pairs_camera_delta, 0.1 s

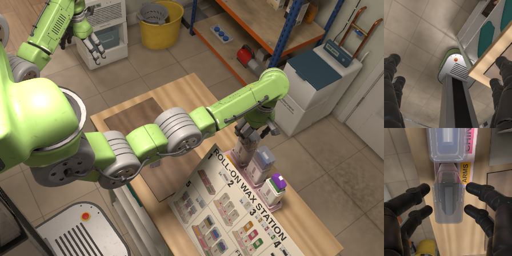R 198 22 1178, -11 57 82, -88 33 -34, 49, tips 19 -32 147, 18 33 147, -18 32 147, -18 -32 147. L -397 -281 1290, -10 56 82, 90 40 -17, 126, tips 18 74 147, 18 -74 147, -18 -74 147, -18 74 147. Base. Camera 1133, 10 -56 -82

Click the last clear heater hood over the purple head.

R: position x=+1 y=-15 z=-21 rotation rx=+0.0 ry=-0.1 rz=+0.0 grip=+1 thumb thumb_x=+0 thumb_y=+0 thumb_z=+0 index index_x=+0 index_y=+1 index_z=+0 middle middle_x=+0 middle_y=+1 middle_z=+0 ring ring_x=+0 ring_y=+0 ring_z=+0 | L: position x=+0 y=+0 z=+0 | base forward=+0 left=+0 turn_left=+0.0
